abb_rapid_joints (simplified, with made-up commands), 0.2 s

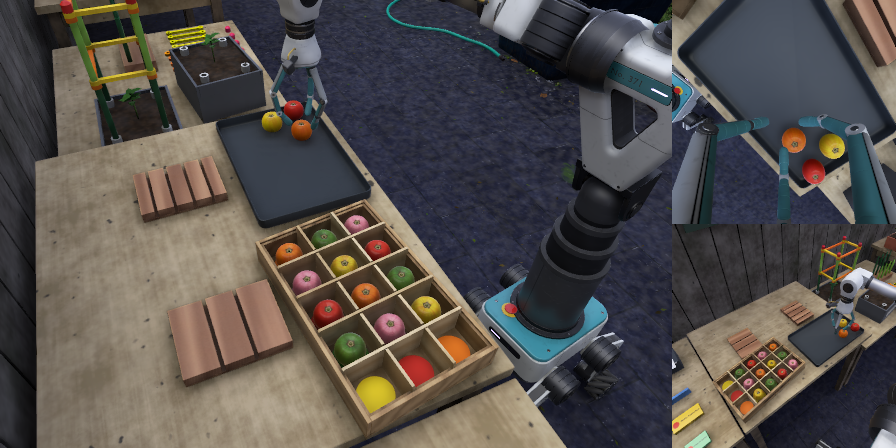R joints 125 87 -109 94 -89 97 -96, 464 -515 92, 1 0 -100, 22 -98 0, 53, tips 0 -33 200, 28 16 199, -28 16 199. Torso joints 240. Base. Camera 927 348 736, -38 -59 -71, -84 54 1
MoveAbsJ [125.3,87.0,-109.4,94.1,-88.6,96.9,-95.8], v10, fine, tool0;
g_MoveTo 52.7;
Set_thumb [0.0,-32.9,199.6];
Set_index [28.4,16.3,199.4];
Set_middle [-28.3,16.3,199.3];
Set_torso [239.7];
Set_base [0.0,0.0,0.0];

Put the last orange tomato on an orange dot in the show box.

MoveAbsJ [124.0,90.6,-108.8,90.9,-90.5,96.9,-100.2], v200, fine, tool0;
Set_thumb [0.0,-33.3,199.6];
Set_index [28.6,16.2,199.4];
